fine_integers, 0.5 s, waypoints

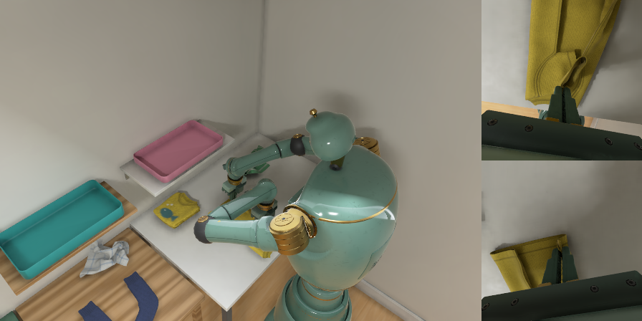R 526 -23 813, 8 2 -100, -7 -100 -3, 5. L 300 40 865, 0 2 -100, -7 -100 -2, 2. Base. Camera -257 844 2106, 48 -56 -67, -75 -66 1
52629,-2298,81317,-31141,1172,-1290,474,29962,3996,86530,-31166,1151,28,233,0,0,0

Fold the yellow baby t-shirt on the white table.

52657,-1475,80471,-31295,1282,-984,634,30148,7124,82926,-31290,1168,-4,0,1,-12,0
